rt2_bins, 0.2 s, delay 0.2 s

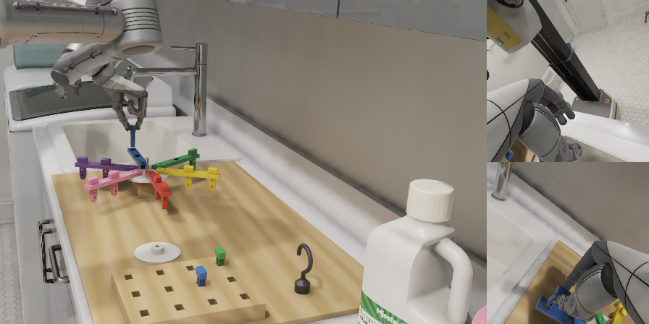R 555 193 149, 7 0 -100, 100 -7 7, 1, tips 17 38 134, 17 62 136, 7 49 68, -11 46 60. L 444 487 186, 0 0 -100, 73 69 0, 38, tips 14 -23 134, 26 -77 136, 7 -77 136, -11 -43 71. Base. Camera 146 -1330 541, 42 86 -30, 90 -42 4

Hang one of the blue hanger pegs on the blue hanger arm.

0 128 128 125 128 128 128 254 128 128 128 128 128 128 128 128 128 128 128 128 128 128 128 128 128 128 162 128 128 128 128 128 128 128 128 128 128 128 128 128 128 128
